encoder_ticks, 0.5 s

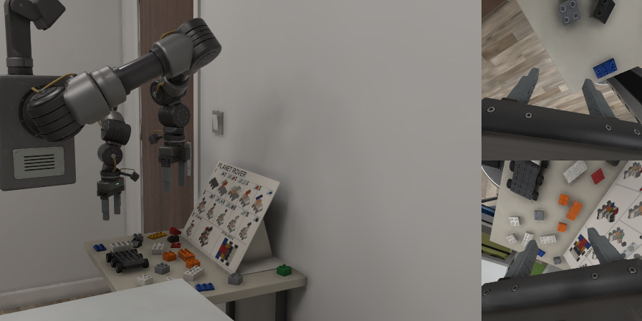R joints 119 10 -121 116 -56 15 -112, 449 -96 244, 0 -1 -100, 83 56 -1, 80. L joints 96 28 -126 131 -60 -17 -42, 368 220 92, 0 0 -100, -74 -67 0, 71. Torso joints 793. Base. Camera -253 -1456 571, 56 81 -16, 82 -57 1
3401,2163,670,3367,1416,2224,777,80,3137,2371,611,3533,1366,1855,1568,71,793,0,0,2048

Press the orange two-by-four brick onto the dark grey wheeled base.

3343,2155,656,3337,1416,2180,1010,80,3135,2369,610,3528,1365,1857,1565,71,794,0,0,2048
